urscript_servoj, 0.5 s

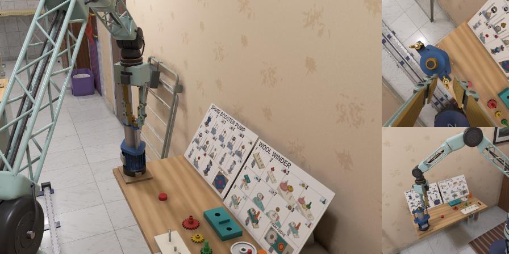R joints -9 44 81 0 55 -166, 912 144 294, 0 0 -100, -8 -100 0, 45. Torso joints 156. Base. Camera -425 -557 913, 87 29 -40, 32 -95 0
servoj([-0.1618, 0.7616, 1.4154, 0.0001, 0.9637, -2.9031])
rq_move(190)
set_torso([0.156])
set_base([0.000, 0.000, 0.0000])

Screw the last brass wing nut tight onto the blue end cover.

servoj([-0.1621, 0.7618, 1.4152, -0.0002, 0.9638, -2.8955])
rq_move(239)
set_base([0.000, 0.000, 0.0001])
